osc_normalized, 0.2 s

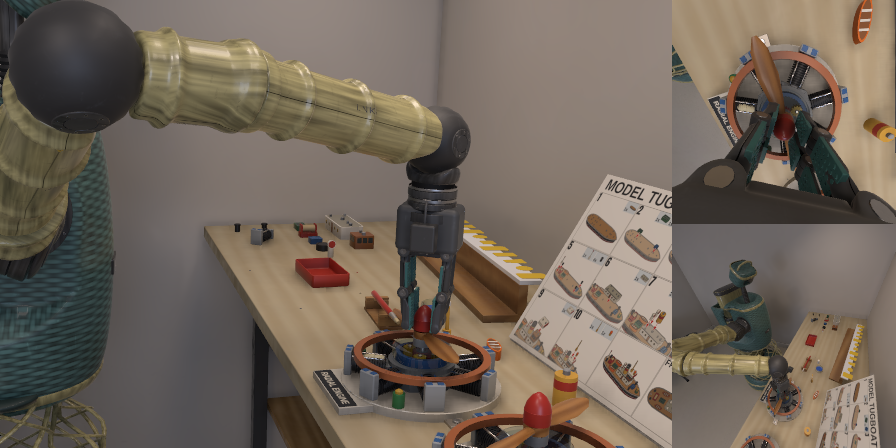R 625 -429 106, 0 0 -100, 87 -49 0, 25. Camera 287 -1454 457, 20 96 -21, 98 -20 4

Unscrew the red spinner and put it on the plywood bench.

[0.001, -0.002, 0.003, 0.002, 0.006, 0.624, 0.66]
